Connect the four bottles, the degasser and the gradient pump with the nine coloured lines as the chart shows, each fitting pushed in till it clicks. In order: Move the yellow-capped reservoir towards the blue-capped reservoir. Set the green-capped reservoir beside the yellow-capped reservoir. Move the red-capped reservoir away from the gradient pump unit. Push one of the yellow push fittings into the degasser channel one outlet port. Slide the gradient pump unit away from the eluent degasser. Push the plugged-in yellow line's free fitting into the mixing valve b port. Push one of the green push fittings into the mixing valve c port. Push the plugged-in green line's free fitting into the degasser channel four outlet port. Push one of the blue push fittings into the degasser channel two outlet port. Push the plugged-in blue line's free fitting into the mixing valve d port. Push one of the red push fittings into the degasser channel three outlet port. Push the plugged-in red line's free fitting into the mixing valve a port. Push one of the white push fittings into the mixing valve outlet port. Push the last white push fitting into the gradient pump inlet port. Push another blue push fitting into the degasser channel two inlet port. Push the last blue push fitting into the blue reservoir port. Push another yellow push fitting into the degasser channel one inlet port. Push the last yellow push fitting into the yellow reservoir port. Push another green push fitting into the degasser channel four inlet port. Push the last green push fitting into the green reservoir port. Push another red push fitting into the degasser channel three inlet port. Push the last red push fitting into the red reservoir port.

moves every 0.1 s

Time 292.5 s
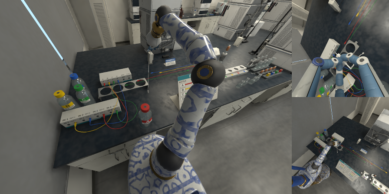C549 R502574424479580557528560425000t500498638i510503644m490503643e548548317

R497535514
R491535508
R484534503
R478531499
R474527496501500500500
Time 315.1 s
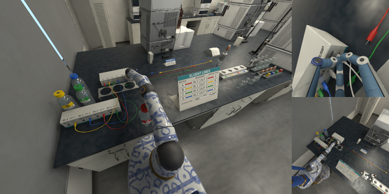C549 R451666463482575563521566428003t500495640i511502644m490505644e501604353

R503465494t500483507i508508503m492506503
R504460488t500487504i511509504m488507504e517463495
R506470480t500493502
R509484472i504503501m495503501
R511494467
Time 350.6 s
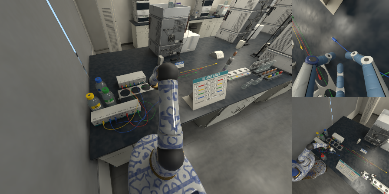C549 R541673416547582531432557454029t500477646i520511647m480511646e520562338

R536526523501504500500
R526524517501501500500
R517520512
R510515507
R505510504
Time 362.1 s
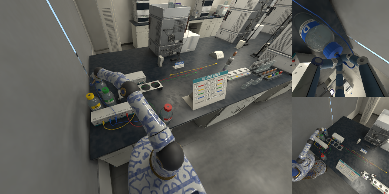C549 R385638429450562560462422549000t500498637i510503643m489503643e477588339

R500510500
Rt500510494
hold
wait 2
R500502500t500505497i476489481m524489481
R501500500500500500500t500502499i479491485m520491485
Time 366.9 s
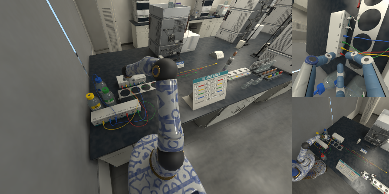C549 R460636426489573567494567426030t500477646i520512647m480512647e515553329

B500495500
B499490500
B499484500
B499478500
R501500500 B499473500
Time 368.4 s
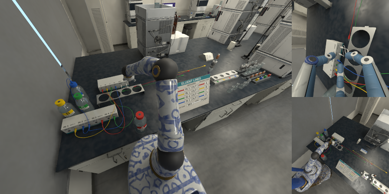C549 R461636425489573567494567426030t500477646i520512647m480512647e515553329

B497438500
B497438500
B497438500
B497439500
B498440499
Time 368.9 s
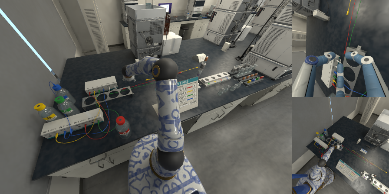C549 R461636425489573567494567426030t500477646i520512647m480512647e515553329

B498443499
B497446500
B497448500
B498451500
B498455500
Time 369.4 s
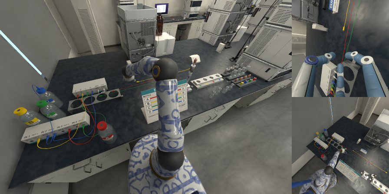C549 R461636426489573567494567426030t500477646i520512647m480512647e515553329

B498460500
B498464500
B499469500
B499474500
B499480500
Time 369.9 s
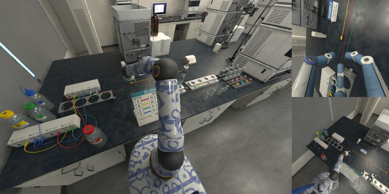C549 R461636425489573567494567426030t500477646i520512647m480512647e515553328

B499485500
B499491500
B500496500
B505498500
B511498500
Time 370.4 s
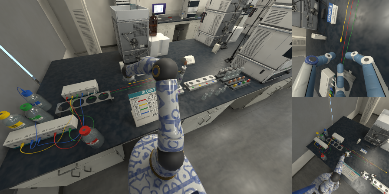C549 R461636426489573568494567426030t500477646i520512647m480512647e515553329

B518497500
B525495500
B531494501
B536493501
B539492501
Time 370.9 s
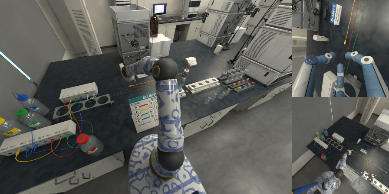C549 R461636426489573567494567426030t500477646i520512647m480512647e515553329

B540492501
B541492500
B540492500
B537492501
B533493501
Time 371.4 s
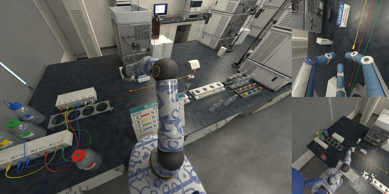C549 R461636425489573567494567426030t500477646i520512647m480512647e515553328

B528494500
B522495500
B515497501
hold
hold
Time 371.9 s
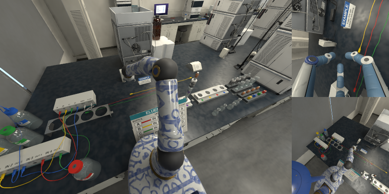C549 R461636425489573567494567426030t500477646i520512647m480512647e515553328

hold
hold
hold
hold
R502507494500498500500
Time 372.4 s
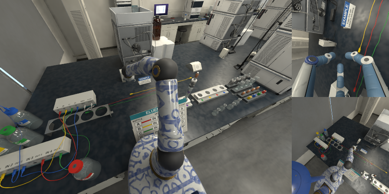C549 R461636426489573567494567426030t500477646i520512647m480512647e515553329

R503515488500494499500
R504520483500487499500
R505523480500481498500
R506525480500475498500
R505526481500471498500
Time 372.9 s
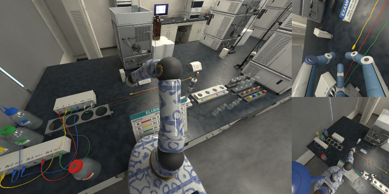C549 R462646417474573563516567428030t500477646i520512647m480512647e519550327

R506524484501470497500
R506523487501469497500
R505521493501469498500
R505521500501469498500e505517517
R508522510502469498500e505526524
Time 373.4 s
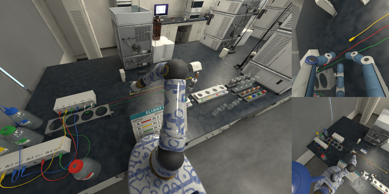C549 R464658411448574542554567449030t500477646i520512647m480512647e527556333

R512524518502469499500
R512527526502471499500
R513530531502475499500
R511532531502482500500
R508532527501490500500
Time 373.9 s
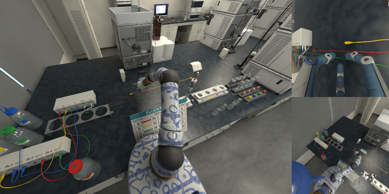C549 R470673423435575515572567482030t500477646i520512647m480512647e526579348

R503529520501496500500
R499524513
R498516508
R497510504
R498505502
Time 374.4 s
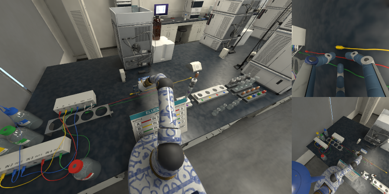C549 R470684429435575513573567486030t500477646i520512647m480512647e524594354

hold
hold
hold
hold
R491500503
R482501506
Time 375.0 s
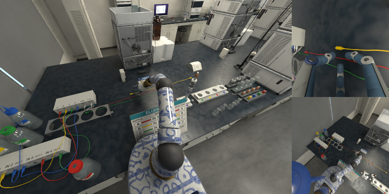C549 R468685430434574513573567485030t500477646i520512647m480512647e523595354

R474505508
R471509509500501501500
R477514507
R487517504
R495515501
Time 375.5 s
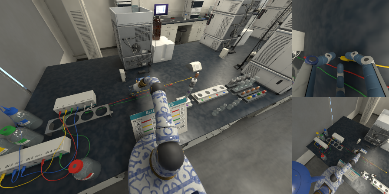C549 R457690433434574513573567485030t500477646i520512647m480512647e515605356

R499512500
R500509500
R500505500
R500502500
hold
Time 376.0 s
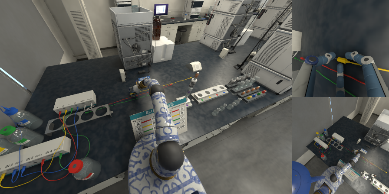C549 R456695434434574514572567485029t500477646i520511647m480511647e515609356

Rt500502500i497498500m503499500
Rt500503499i495497498m504498498
R500501500t500511496i485492493m515492493
Rt500519491i476486485m524487486
Rt500519490i477487484m523487485
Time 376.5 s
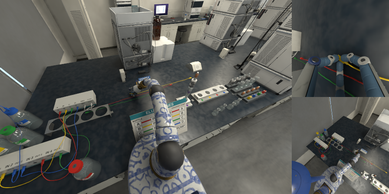C549 R456695434434574514572567485004t500491641i510502642m489503642e515609356

Rt500509495i485493490m516492490
Rt500491505i501505502m499504502
R500500500t500500501i488497495m512497495
Rt500510495i478491485m523491485
Rt500518490i474487480m526487480
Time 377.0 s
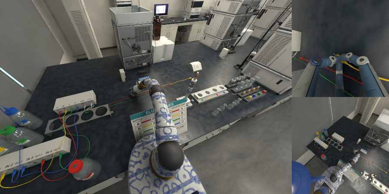C549 R456695434434574514572567485003t500493641i510502643m489502643e515609356

R500500500t500512492i476490482m524490482
Rt500507496i479492486m521492486
Rt500508495i477491483m523491483
R500500500t500513490i471487475m529487475
R500501500t500514490i470487474m530487474
hold
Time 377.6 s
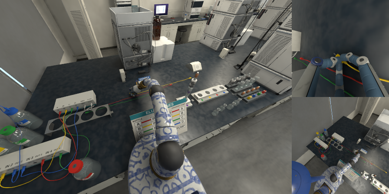C549 R456695434434574514572567485001t500495639i510502643m489502643e515609356

hold
R500500500
R500501500
hold
hold
hold
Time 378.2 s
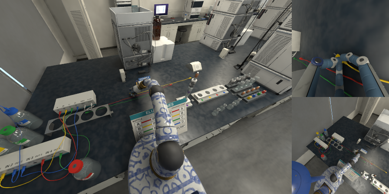C549 R456696434434574514572567485000t500496638i510502643m489502643e514610356

R500492500500501500500
R501483501500502501500
R503473502500503502500
R504466502501504503500
R505460503501505504500
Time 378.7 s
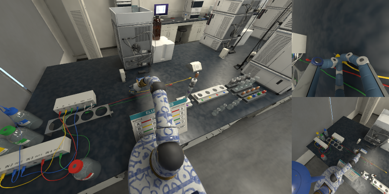C549 R457686435433572517570569482000t500497638i510502643m489502643e517600355

R507455504501506505500
R510448506502508507500
R514442507503511508500
R517436507503513510500
R519432508504514512500
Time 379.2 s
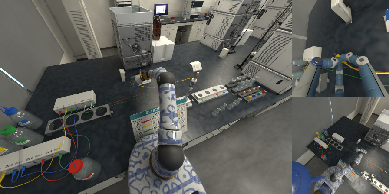C549 R462661438429564530559577475000t500497638i510502643m489502643e525579348

R521428509504515513500
R522427509504517514500
R522426509504518515500
R522426508504518516500
R521428508505517516500e518475473
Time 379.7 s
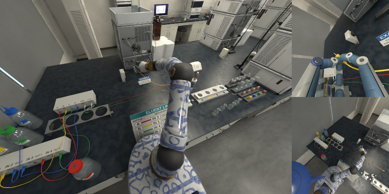C549 R474618444430540559525591467000t500497638i510502643m489502643e536559334

R520430507505516516500e515479475
R520432507505515515500e511481477
R519433507506514515500
R520432507507514516500
R521432507508514516500
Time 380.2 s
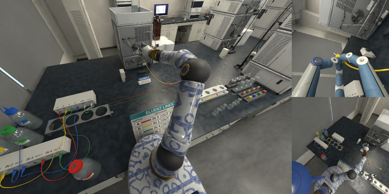C549 R485581449442515580489596474000t500497638i510502643m490502643e540549322

R521431507509513515500
R520432508510512514500
R520433508512511513500
R518436507513511511500
R517439506513510509500
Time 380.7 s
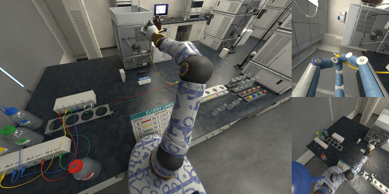C549 R496545453460487591463593497000t500497638i510502643m489502643e536544316

R515442506513509508500
R514445505513508506500e491502505
R512449504514508505500e492504508
R512453503514508504500
R510456503513507503500
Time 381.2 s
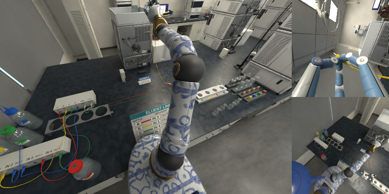C549 R504516456476463590455586523000t500497638i510502643m489502643e531545319

R508458501512505502500
R506460498511504502500
R505461495510503502500
R504461491509503502500
R505467487507502502500
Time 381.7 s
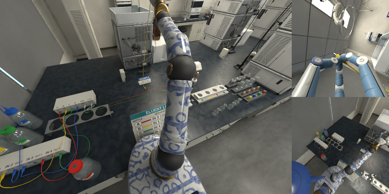C549 R508494454483447583454579541000t500497638i510502643m489502643e527548323

R506474483505501501500
R506484479
R506492476
R504497471499499500500
R503498468498498500500e505481463
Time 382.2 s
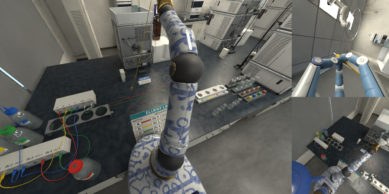C549 R511486442484443581453576545000t500497638i510502643m489502643e528541312

R502498466498497499500
R502498465498497499500
R501498465497497499500
R500498466496498499500
R500499471496498499500
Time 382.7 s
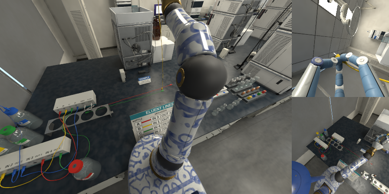C549 R512486424480447582452579539000t500497638i510502643m489502643e526533292

R500500475496498499500
R500504479495498499500
R499510480494499498500
R499517482493499498500
R499523485492499498500
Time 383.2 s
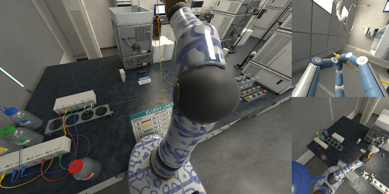C549 R512490412477455586453583530000t500497638i510502643m489502643e521530277

R499527488491499498500
R499529491491500497500
R499531495490500497500
R498532497489500497500
R498530499490500497500
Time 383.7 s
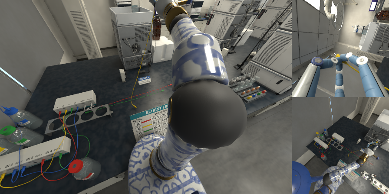C549 R511506408474472592457589515000t500497638i510502643m489502643e517530269

R499523499492500497500
R500513500
R500505500498500500500
R500501500499500500500
hold
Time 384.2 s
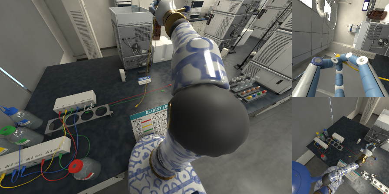C549 R511513407474479594459591509000t500497638i510502643m489502643e517531267

hold
hold
hold
hold
hold
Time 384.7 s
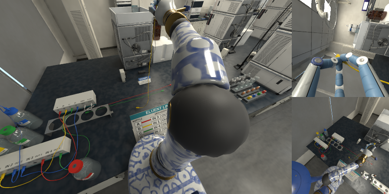C549 R511513407474479594459591508000t500497638i510502643m489502643e517531267

hold
hold
hold
hold
hold
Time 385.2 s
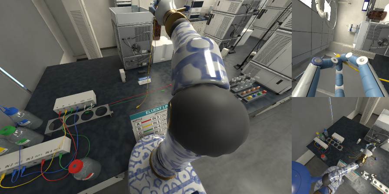C549 R511513407474479594459591509000t500497638i510502643m489502643e517531267

hold
hold
B497501500
B486502500
B472504500
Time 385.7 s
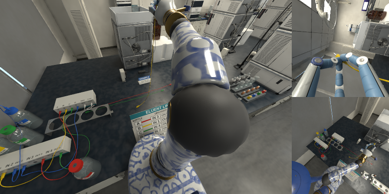C549 R511513407474480594459591508000t500497638i510502643m489502643e517531266

B459507500
B449509499
B443509499
B442509500
B445509500
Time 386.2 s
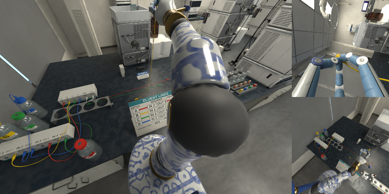C549 R511513407474479594459591509000t500497638i510502643m489502643e518531264

B453508499
B464506499
B479504500
hold
B499504500
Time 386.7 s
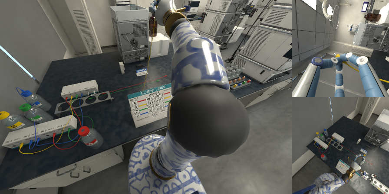C549 R511513407474479594459591509000t500497638i510502643m489502643e517531268

B500508500
B500513500
B501518501
B502522501
B502526501
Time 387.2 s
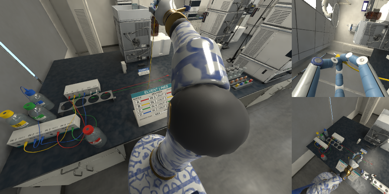C549 R511513407474479594459591508000t500497638i510502643m489502643e515531267

B501530500
B501535500
B501538501
B501542501
B502545501
